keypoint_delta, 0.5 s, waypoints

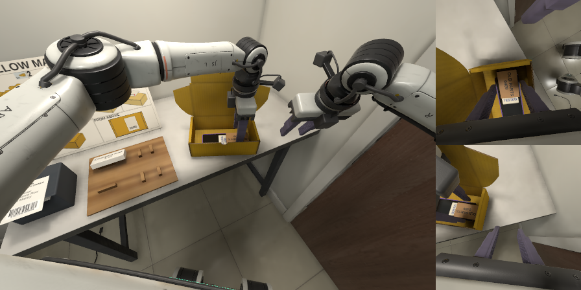R 228 349 363, -2 91 41, 100 0 6, 47. L 71 405 412, 0 100 6, 4 6 -100, 63. Base. Head 9 49. Camera 1209, 0 75 66, 100 0 0

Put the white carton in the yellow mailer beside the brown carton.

R500500500 L428448493 B500500500 E499500
